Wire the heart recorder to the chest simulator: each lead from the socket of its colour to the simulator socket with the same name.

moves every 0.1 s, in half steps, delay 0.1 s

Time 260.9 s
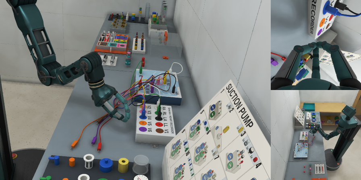C528 R502655479571555456540417461000t500494653i508505653m493504654e422641532

R480506487517558483500
R480504487517558483500
R480506487517558483500m506497496
R482506487519556483500
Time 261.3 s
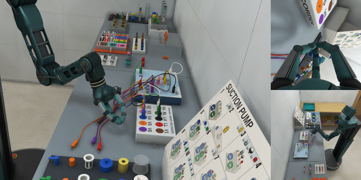C528 R497656475554553435508420441000t500494653i508505653m493504654e420643536

R481508485521554482500
R481508483521554482500t500504498
R479508483523556480500
R479508485523556480500t500503498
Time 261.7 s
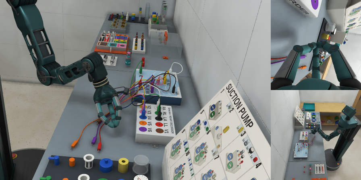C528 R492657472533558425472430434000t500494653i508504653m493504653e420642536

R479510485525554480500m505497497
R481510483525552480500
R481512483525550480500i496498497
R481514485523546482500
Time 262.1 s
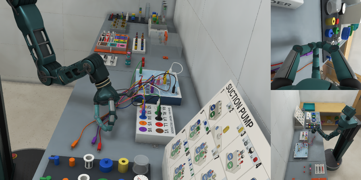C528 R488660469512568428437449441000t500493653i508504653m493504653e421641534

R484514486522540484500t500503498
R486512490518532487500
R489512492514524489500
R489518492509514492500
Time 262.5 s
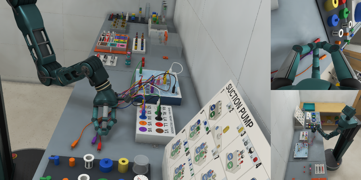C528 R484663466500578438417466456000t500493652i508504652m493504653e422640531

R490522491
R493514495500502500500
hold
R500500500500500500500
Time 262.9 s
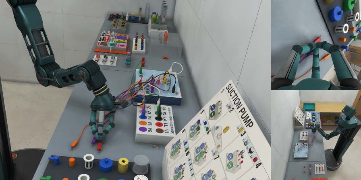C528 R482667465499581441413470461000t500493652i508504652m493504653e420641531

Rm504498497
R500502500
R500508500502502500500t500502498
R500516502504504499500
R500516500504504499500
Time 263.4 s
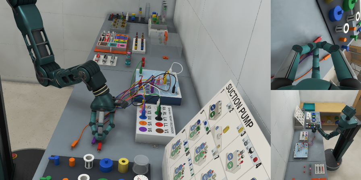C528 R482667465499581442413471461000t500493652i508504652m492504652e420641531

R500512500
R499506494
R498502490
R499502484t500497501i500500501m498501501
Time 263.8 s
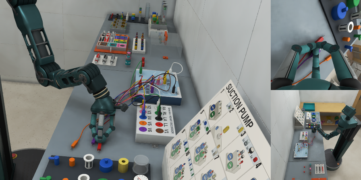C528 R482670464498582443412472462000t500493651i507504652m493504652e420641530

R499500480t500499501i498499501m500500501
R498500478i497498500
R498502478t500502500m502499500
R499500484t500503497i493496495m505497496
